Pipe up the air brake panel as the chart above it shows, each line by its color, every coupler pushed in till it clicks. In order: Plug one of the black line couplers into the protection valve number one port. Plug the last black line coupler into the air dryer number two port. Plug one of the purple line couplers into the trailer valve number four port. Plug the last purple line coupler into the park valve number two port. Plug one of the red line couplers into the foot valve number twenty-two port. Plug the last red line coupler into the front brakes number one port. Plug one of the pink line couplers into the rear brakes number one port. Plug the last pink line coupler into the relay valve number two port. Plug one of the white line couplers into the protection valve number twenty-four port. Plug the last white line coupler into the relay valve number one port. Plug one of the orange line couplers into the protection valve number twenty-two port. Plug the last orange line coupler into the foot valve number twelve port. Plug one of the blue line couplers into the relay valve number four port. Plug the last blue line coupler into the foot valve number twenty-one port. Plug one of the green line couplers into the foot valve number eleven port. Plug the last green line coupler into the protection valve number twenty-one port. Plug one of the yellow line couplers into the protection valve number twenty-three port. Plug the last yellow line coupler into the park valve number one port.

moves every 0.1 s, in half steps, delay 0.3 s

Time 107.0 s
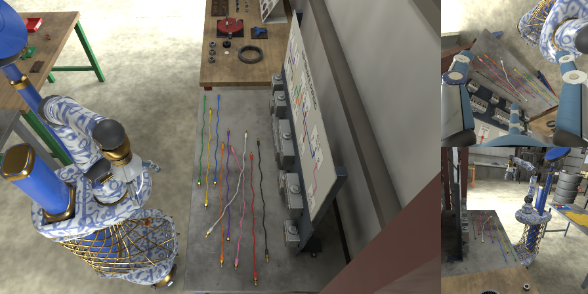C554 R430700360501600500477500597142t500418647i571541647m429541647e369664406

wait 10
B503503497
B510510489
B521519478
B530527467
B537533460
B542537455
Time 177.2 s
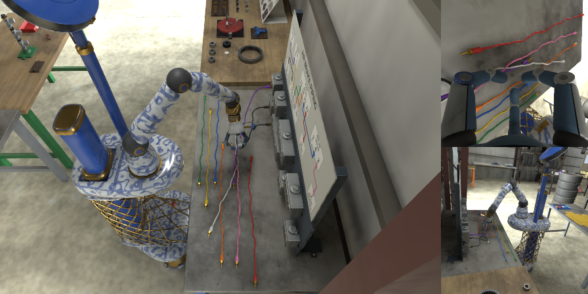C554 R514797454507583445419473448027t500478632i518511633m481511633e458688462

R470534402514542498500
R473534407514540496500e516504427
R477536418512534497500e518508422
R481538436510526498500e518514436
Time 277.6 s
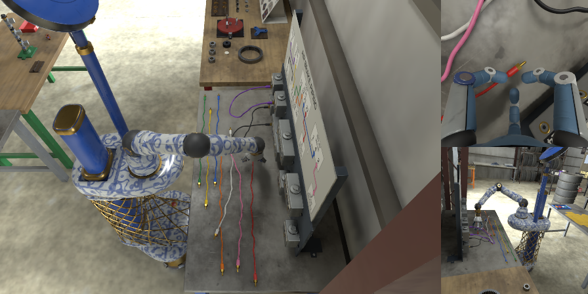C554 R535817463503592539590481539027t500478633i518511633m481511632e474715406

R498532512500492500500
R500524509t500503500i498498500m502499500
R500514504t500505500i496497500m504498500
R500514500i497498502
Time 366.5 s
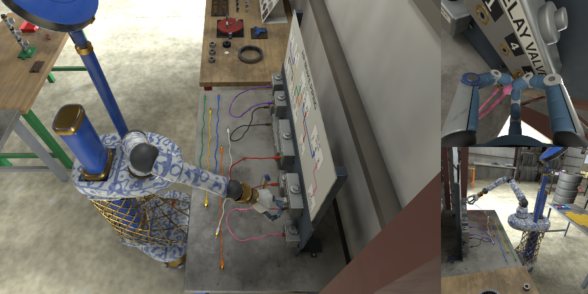C554 R555773371581559498527460413006t500487633i504502626m489510634e434696380

hold
R504498500500500496500t500512491m514488487
R504498500500500491500i496498499m515488487
R506496499500500489500
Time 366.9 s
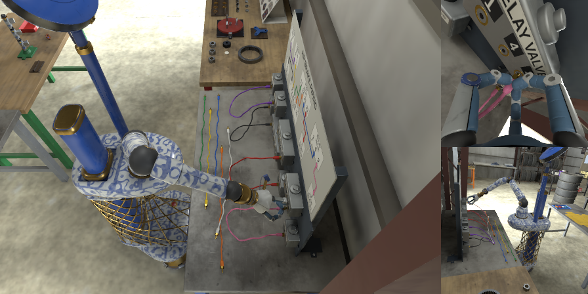C554 R555773371582558498527459413006t500487633i504502626m489510633e434696380

R507498501500500491500t500513490
R505498502499500494500
hold
hold
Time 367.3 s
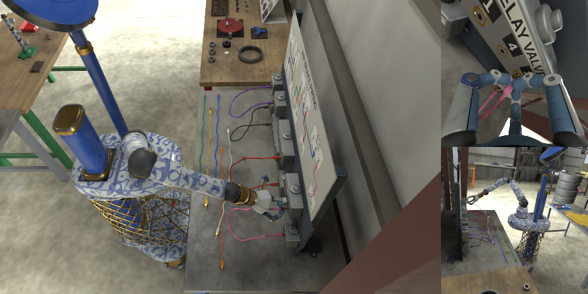C554 R555773371585553498524458413006t500487633i504502626m489510634e433697378

Rt500510492i497499499m512490490
Rt500504498i499499500m504496497
Rt500499500i501500500m499500500
Rt500498500i501501500m499501500
Rt500498500i502501500m498501500
Rt500497500i503502500m497502500
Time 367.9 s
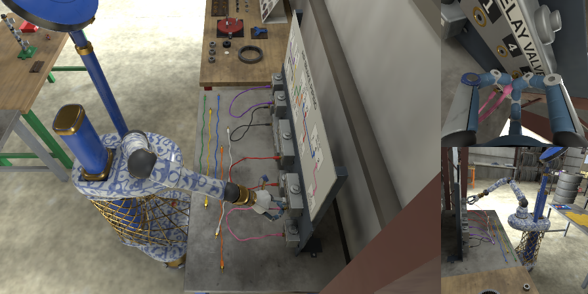C554 R556773371585552498524457413006t500486633i504502626m488510634e433697378

Rt500495500i506504502m495502500
Ri508505504m497500499
Rt500498499i508505504m498498499
Ri506503504
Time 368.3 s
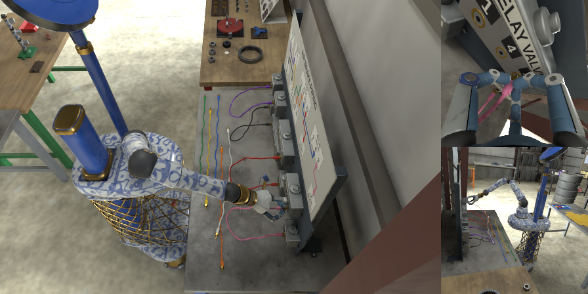C554 R556773371586552498524457413012t500483633i506503626m486512634e433698378

R497500499i505503504
R487504499501500497500i505503504m500499500
R476508500499500494500
R471510499499500494500
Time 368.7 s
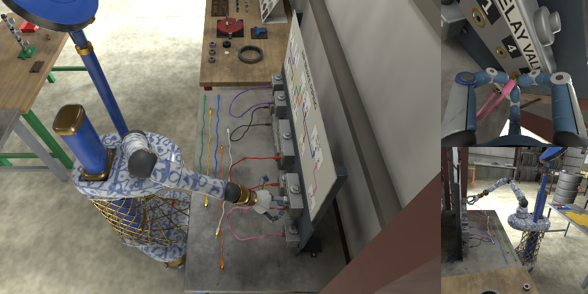C554 R556773371586552498524457413020t500481633i513508630m483510633e433698377

R474510500499500494500i500500499
R485506500500500496500
hold
hold
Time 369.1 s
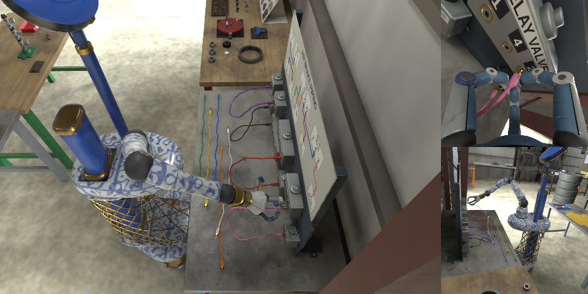C554 R551775371588548498522456413023t500480632i517510633m483510633e429698375

Rt500503500i498499500m502499500
Rt500505500i496498500m504497500
Rm504497500
Rt500504500i496498500m504497500
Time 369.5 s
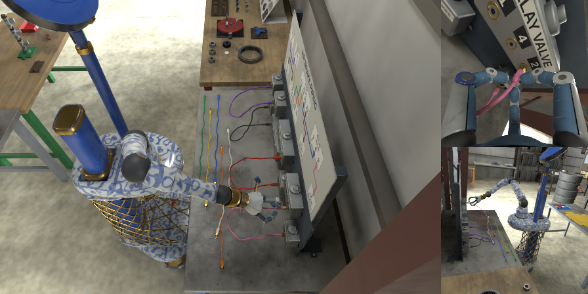C554 R550775371588547498521456413021t500482632i516509632m484509633e428699374

Rt500504500i496498500m505498500
Rt500504500i496498500m505498500
Rt500504500i501500500m505498500
R500500500t500505500m505497500
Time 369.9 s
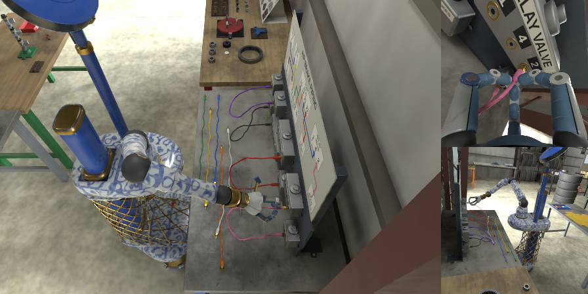C554 R550775371588547498521456413011t500487633i512508633m489506633e428699374

Rt500503499m505497499
Rt500504496i494496496m506496495
hold
hold
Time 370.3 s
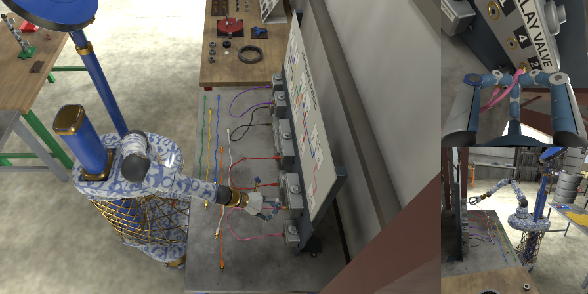C554 R549775371588547498521456413008t500489634i513508633m492505634e428699374

Rt500505498
hold
hold
Ri495497498
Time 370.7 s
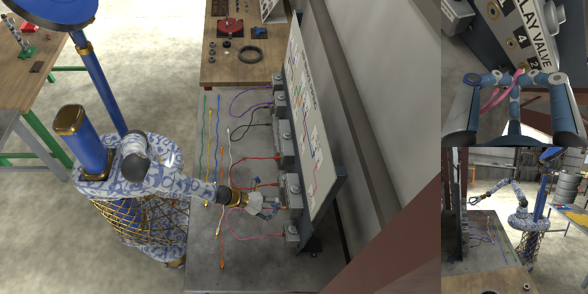C554 R550775371588547498521456413007t500489633i512506632m492505633e428699374

R504498500t500504497
hold
R507496501
R511496500
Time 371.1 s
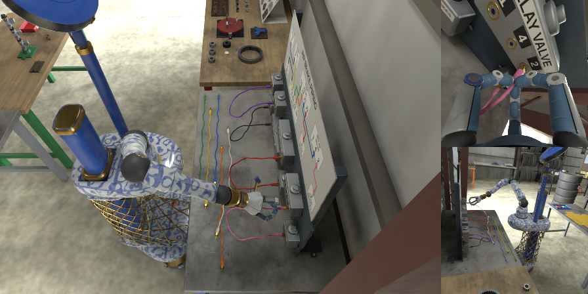C554 R549775371588547498521456413004t500490633i508505630m492506633e428699374

R515496500
R518498501
R522498501
R525498502i499500501
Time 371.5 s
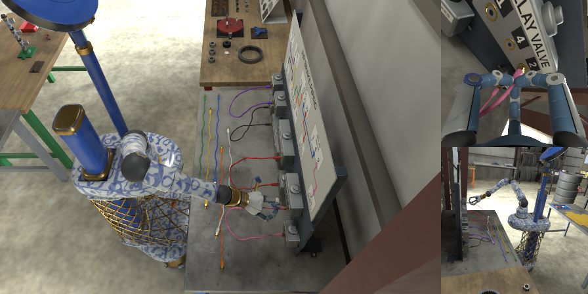C554 R550774371588547498521456413004t500489633i508504629m491506633e428698375

R527500501
R526500500
hold
R520502502
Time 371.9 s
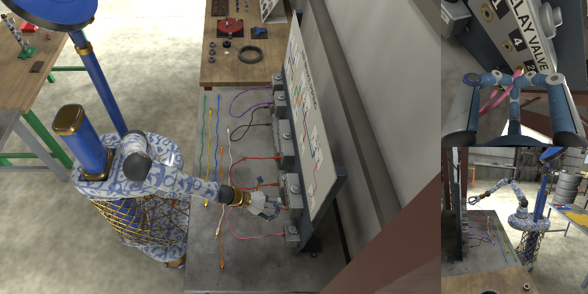C554 R552774371588547498521456413005t500488632i507504628m491505632e430699375

R510502502
R499502503
R498502501
hold
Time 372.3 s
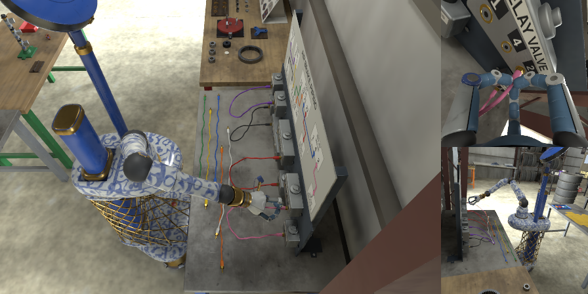C554 R552774371588547498521456413005t500488633i507503628m490505633e430699375

R503502501
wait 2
Rt500501498i503502502m503498497
Rt500494499i507504503m496502499
Rt500490500i511506504m492505500
Rt500490500i510506503m491505500
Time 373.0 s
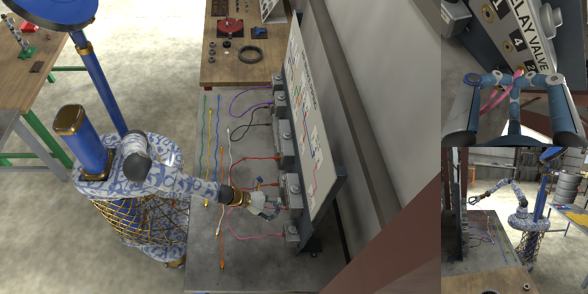C554 R552774371588547498521456413005t500489633i507504629m491506633e429699375

Rt500495500
Ri502501500m497501500
hold
R498498501
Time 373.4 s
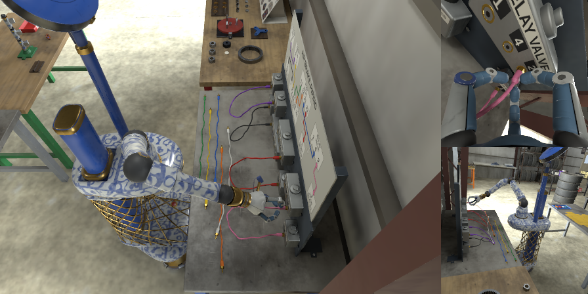C554 R552774371588547498521456413026t500479633i518511633m482510633e429699375

R485490500
R470480500
R456468499
R451464504
R447470523502492504500
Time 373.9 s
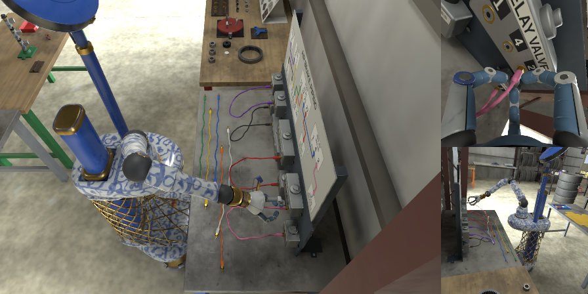C554 R550773371588547498521456413027t500479632i519511632m481510633e426697375

R448478547501482506500
R454496570500474509500
R462514588498468512500
R467522595497466514500
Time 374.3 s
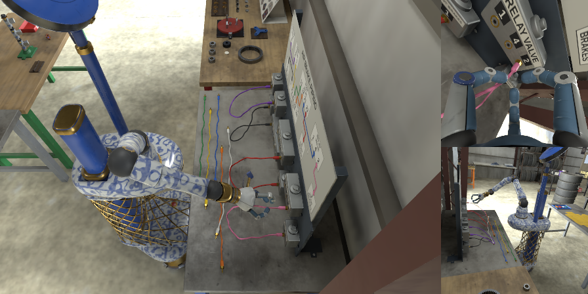C554 R539766375587549501525456413027t500479632i519511632m481510633e414692376

R465524596497464514500
R464522597497464514500
R465522596497464514500
R466524598495466513500
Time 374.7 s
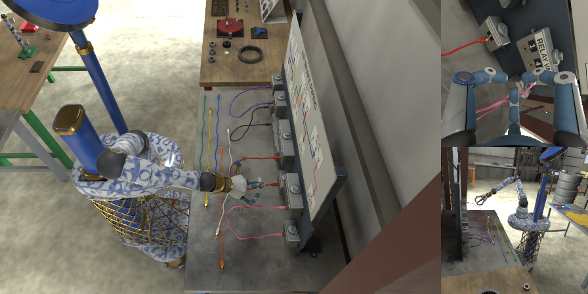C554 R530770397579557521550458424027t500479632i519510632m481510633e410694374

R466524598495466513500
R464524598493464514500e528508499
R465524596492464512500e536508502
R466522598491466510500e541502508
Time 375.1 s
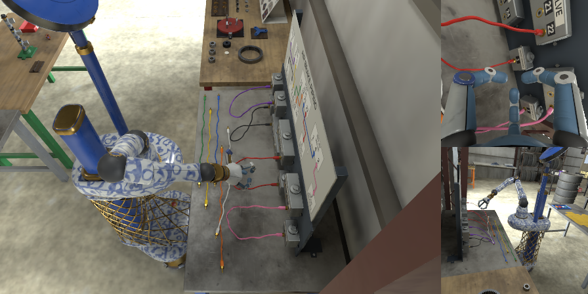C554 R523775415568565535568461438027t500479632i519510632m481510633e413695374

R464522598491466510500e548496514
R464524597491466510500
R465524596491466510500
R466522598489466509500
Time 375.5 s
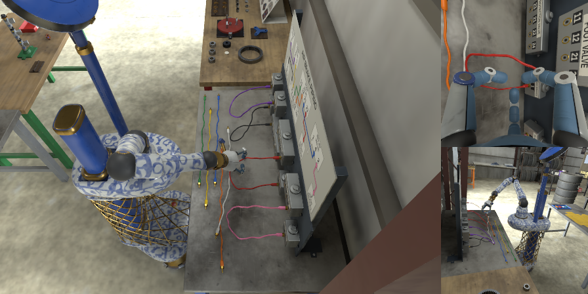C554 R516780437552572546584465460027t500479632i519510632m481510633e421694376

R468524597489466509500
R472528597488468507500
R477532597488468507500
R483536597487466506500e585516559
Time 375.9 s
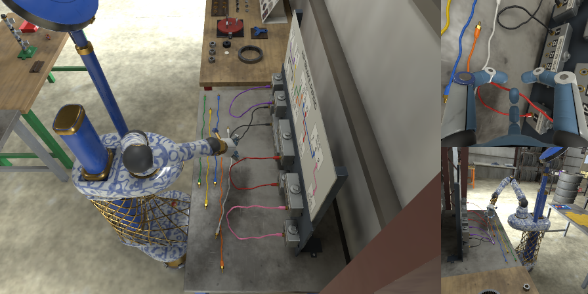C554 R507786461532580551595469488027t500479632i519510632m481510633e435692384

R490542596487466506500
R495546594488468503500
R499548594488468503500
R503550592487468501500
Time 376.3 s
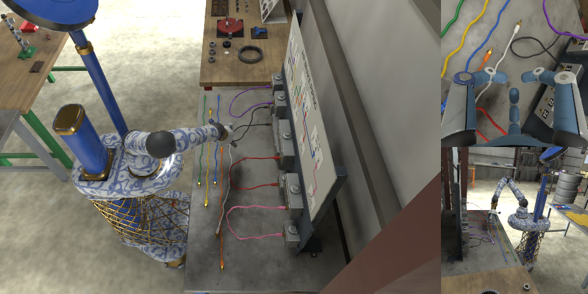C554 R504793479518585550596473512027t500479632i519510632m481510633e454695397

R504550590487470501500
R504550579488474498500e557548580
R503550562490480498500e544546566
R503544536495488498500e528534544
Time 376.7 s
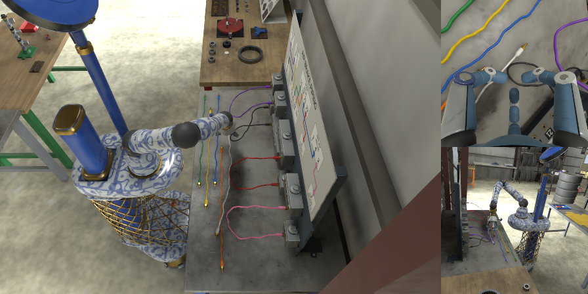C554 R504804499504590544590478537027t500479632i519510632m481510633e471704415

R500534515497496499500
R499518503
R500506500
hold
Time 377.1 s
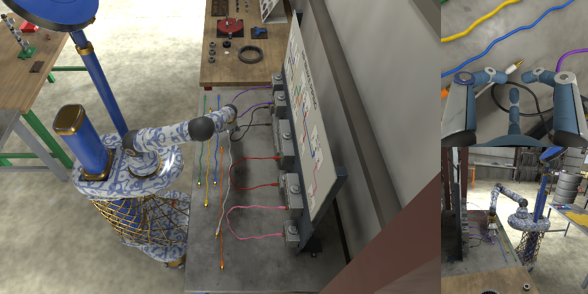C554 R505815511498592539585481549027t500479632i519510632m481510633e479712425

hold
hold
hold
R498512505500496500500
R496528511500492500500
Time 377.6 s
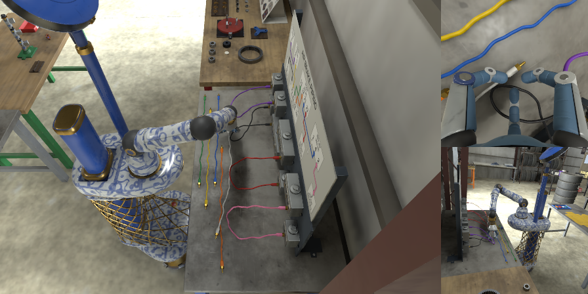C554 R504816511499592539585481549027t500479632i519510632m481510633e479712425

R495536513500492500500
R494534511500494500500
R498528510
R499522507t500504500i498499500m503499500
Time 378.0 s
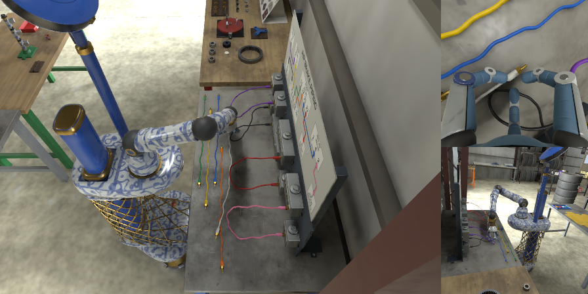C554 R504821513497592539583481553027t500479632i519510632m481510633e481716427

R497512503t500506500i496498500m504498500
R496512502
R498514501t500504500m503497501
Rt500498500m503497501
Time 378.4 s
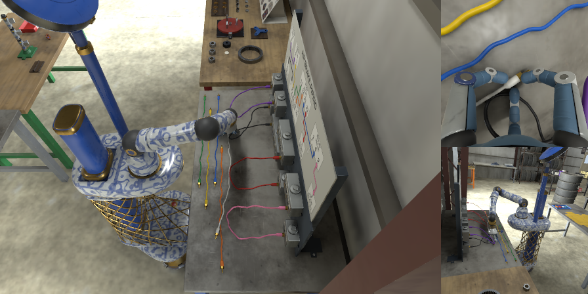C554 R504825514497592539582480554023t500482633i518510632m484510632e482718430

hold
R497516499m499499500
R497514499
hold
R499512498i501501502
R499510498501498502500t500503498i498499500m502497498
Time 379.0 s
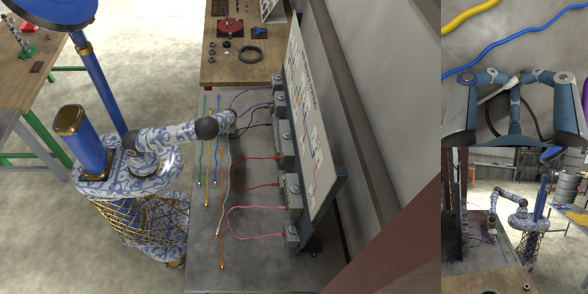C554 R504825515497592539582480554021t500482633i517510630m486510632e482718430

R497506499515498504500t500505497i495497498m505495497
R497500497528500505500t500507496i491495496m508494495
R498496496535500505500
R497494499537500506500t500505498i495497498m507493496
R498494501537500506500
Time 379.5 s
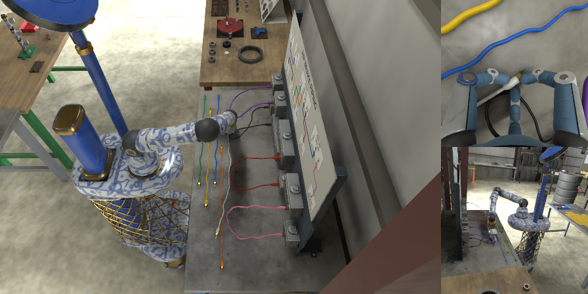C554 R504825514496587548582475552014t500485631i513508629m489510630e483723422

R499494498537500506500t500506497i497498499m507492495
R499494498537500506500t500507497i498499500m507492495
R501492497537500504500i498499500m507492495e469618428
R502482499525502502500e476572456
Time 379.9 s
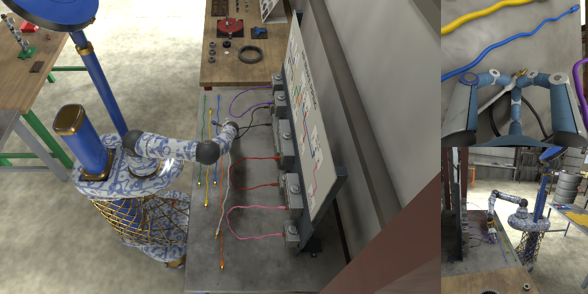C554 R503824515493572569583465544010t500486631i509505627m490510631e481740405

R500474500t500507496i498499500m508491494e486522478
R500480500t500507497i499500501m507491495e494502492
Rt500506497i500500501m505492495e499498498
Rm505492495
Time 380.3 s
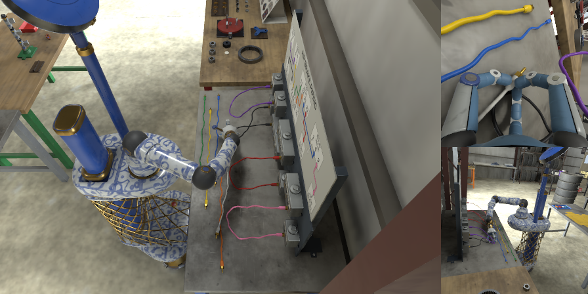C554 R503821515493559580583460538009t500486632i508504627m491510632e476754395

hold
hold
hold
hold
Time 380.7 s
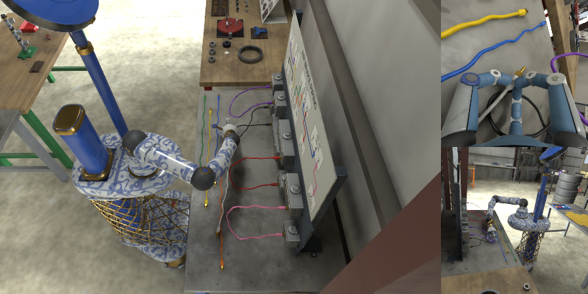C554 R503819515493559580584460537008t500486633i508504628m491510633e476754395

hold
R497480497497502499500
R492462492496506500500
R487458486489514500500t500505497i501501501m504493495
R482464479483522501500
R476468475480528500500
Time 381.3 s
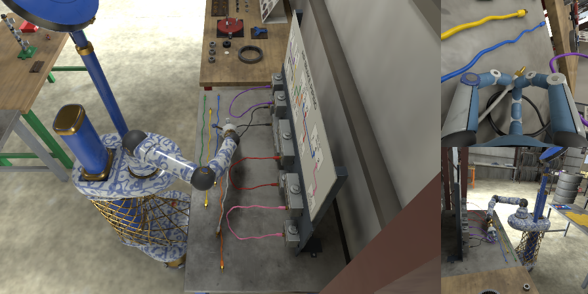C554 R503817514494560580584460537008t500486633i508504628m491510633e476747394

R475472472479530502500i500500501m505492495
R478476470480530504500t500506496i499499500m506492494
R485480470480532504500i498499499
R491484469482532504500
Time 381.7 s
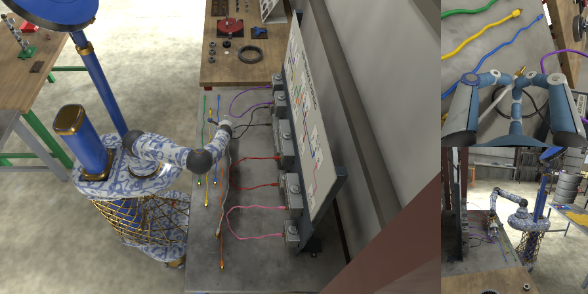C554 R499809509507569572590464526009t500486633i508505628m491510633e473714404

R496486467485534505500
R503490466488536503500
R507494466490536502500
R512498467491536504500
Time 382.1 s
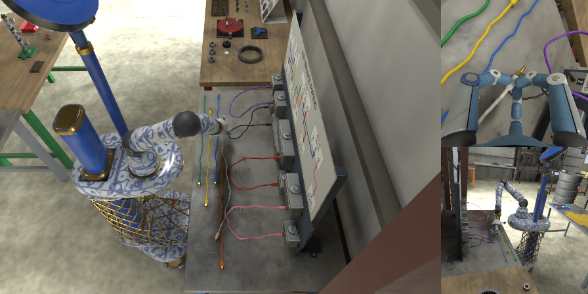C554 R497805503521578559595469508008t500486633i508504628m491510633e462690422

R515502465493536503500
R517504464493536503500
R520504465494536502500
R520506465496538502500
